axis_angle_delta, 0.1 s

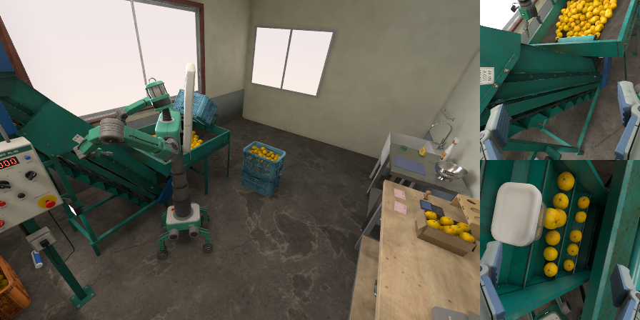R 548 -475 160, 33 -15 -93, -71 -69 -14, 116. L 475 131 310, -1 -88 -48, -94 17 -30, 116. Base. Camera -145 1471 1045, -22 -82 -53, -97 21 7

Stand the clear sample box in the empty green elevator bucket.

right position: -1.7 -0.5 0.8; rotation: -0.76 -0.64 -0.14 2.9
left position: 0.0 0.0 0.0; rotation: -0.40 -0.70 0.59 0.1
base: 0.0 0.0 0.0
